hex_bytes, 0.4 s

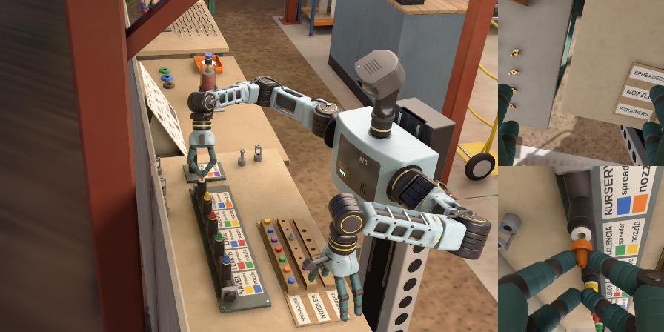R -102 1051 1605, 4 91 -42, 100 0 9, 6, tips 19 -11 131, 19 12 131, -19 6 129, -19 -7 129. L 234 950 977, 0 100 0, -45 0 89, 112, tips 19 66 131, 19 -66 131, -19 -66 131, -19 66 131. Base. Camera 2076, 2 54 84, 100 -5 0

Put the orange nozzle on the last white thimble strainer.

83B7F787B800800800FFF8007E78068008248028008208028007E8805800800800800800800000800800800800800800800800800800800800800800800
